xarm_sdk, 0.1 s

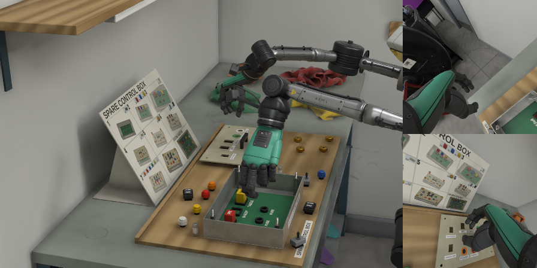R 661 -38 185, 0 -1 -100, 88 -47 0, 26, tips 15 26 124, 24 68 125, 6 67 125, -10 40 66, -21 39 60. L 466 486 219, 0 -18 -98, -15 -97 18, 32, tips 16 -23 124, 23 -70 125, 7 -70 125, -10 -40 66, -21 -39 60. Base. Camera 162 1782 898, 29 -88 -38, -95 -31 -2
right.set_servo_cartesian([661.1, -37.8, 185.5, 179.7, 0.3, 61.6])
right.set_gripper_position(233)
right.move_thumb(14.9, 26.2, 124.1)
right.move_index(24.2, 67.8, 125.5)
right.move_middle(6.2, 67.2, 124.9)
right.move_ring(-9.7, 40.3, 65.7)
right.move_little(-21.4, 39.0, 59.7)
left.set_servo_cartesian([465.5, 485.8, 218.6, 169.7, -1.7, -8.4])
left.set_gripper_position(285)
left.move_thumb(15.6, -23.0, 124.1)
left.move_index(23.5, -70.2, 124.8)
left.move_middle(6.7, -70.2, 125.1)
left.move_ring(-9.7, -40.1, 65.7)
left.move_little(-21.0, -39.1, 59.6)
base.move(0.0, 0.0, 0.0)

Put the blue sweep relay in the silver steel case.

right.set_servo_cartesian([661.3, -37.9, 185.6, 179.7, 0.4, 61.6])
right.set_gripper_position(229)
right.move_thumb(15.1, 27.0, 123.6)
right.move_index(24.4, 67.6, 125.5)
right.move_middle(6.2, 67.1, 125.0)
right.move_ring(-9.7, 40.4, 65.4)
right.move_little(-21.2, 38.9, 59.7)
left.set_servo_cartesian([452.3, 484.9, 201.2, 165.0, -3.5, -13.7])
left.set_gripper_position(284)
left.move_thumb(15.3, -23.0, 124.4)
left.move_middle(7.3, -69.7, 124.7)
left.move_ring(-9.8, -40.1, 65.8)
left.move_little(-20.7, -39.1, 59.6)
base.move(-0.1, 0.0, 0.0)
